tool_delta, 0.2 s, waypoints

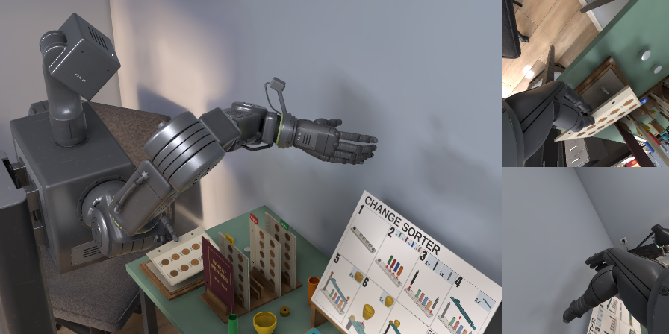R 177 813 1318, 81 27 52, 55 -5 -83, 81, tips 13 -10 103, 18 89 104, 3 90 105, -11 90 102, -24 88 86. L -225 1414 1748, 54 4 -84, 4 -100 -2, 0, tips 12 -31 105, 20 -42 105, 5 -43 105, -8 -36 47, -18 -35 42. Base. Camera 2208, -1 56 83, 100 2 0

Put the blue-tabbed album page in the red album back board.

R500500500 L500492500513499491500t504478491i497509496m499508495r500500500l501500500 B500500500
